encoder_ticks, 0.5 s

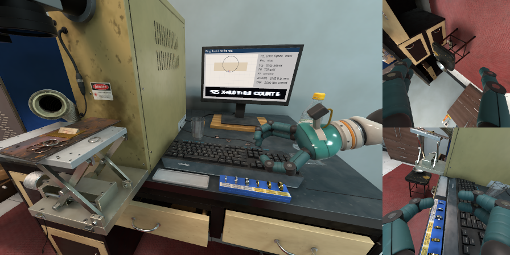R joints 55 105 -109 120 -117 -44 -109, 343 -347 872, 70 63 -34, 72 -64 29, 40, tips 0 -29 129, 12 28 131, -12 28 130. L joints -48 18 -7 98 -14 19 -10, 94 322 613, 82 -8 -57, -41 61 -68, 126, tips 0 75 145, 12 -74 147, -12 -74 147. Torso joints 468. Base. Head -34 23. Camera 184 -52 1054, 76 -52 -39, -57 -82 0
2676,3240,807,3409,713,1544,811,40,0,-29,129,12,28,131,-12,28,130,1502,2248,1973,3167,1885,2268,1929,126,0,75,145,12,-74,147,-12,-74,147,468,0,0,2048,1656,2309

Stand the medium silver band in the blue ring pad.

done
